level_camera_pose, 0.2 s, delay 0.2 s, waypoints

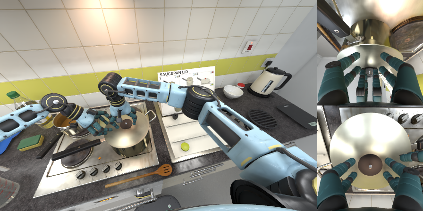R -165 434 318, 1 100 0, -97 1 -25, 64, tips 18 -40 131, 19 40 131, -19 40 131, -19 -40 131. L -251 443 299, 56 82 13, -22 0 97, 44, tips 19 30 131, 19 -30 131, -19 -30 131, -19 30 131. Base. Camera 616, 0 71 71, 100 0 0
R459609330501600500403501475064t500500500i500500500m500500500r500500500 L437611325556582513478500597044t500500500i500500500m500500500r500500500 B500500500

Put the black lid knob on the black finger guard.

R461602332500600501404500474064t500499500i500501500m500501500 L437611325556582513478500597045i500499500m500501500
